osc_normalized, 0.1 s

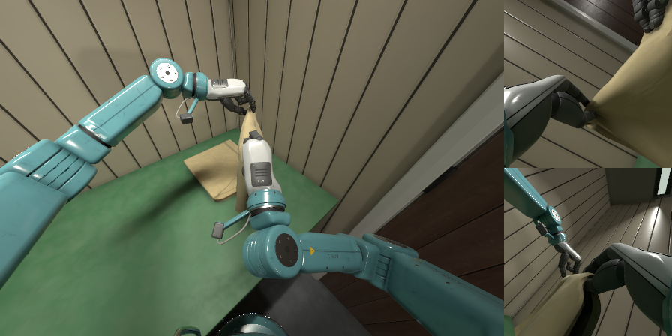R 457 1 325, 93 7 -37, 37 2 93, 1, tips 16 36 126, 21 52 126, 9 53 127. L 629 9 326, 35 -48 -80, -4 85 -52, 0, tips 15 -41 123, 16 -58 125, 6 -45 63. Base. Head 0 45. Camera 152 0 563, 71 0 -71, 0 -100 0

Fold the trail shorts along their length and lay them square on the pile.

[0.000, 0.000, 0.000, 0.000, 0.000, 0.000, 1.00, 0.000, 0.000, 0.000, 0.000, 0.000, 0.000, 0.000, 0.000, 0.000, 0.000, 0.000, 0.000, 0.000, 0.000, 0.000, 1.00, 0.000, 0.000, 0.000, 0.000, 0.000, 0.000, 0.000, 0.000, 0.000, 0.083, 0.007, -0.044, 0.000, 0.000]
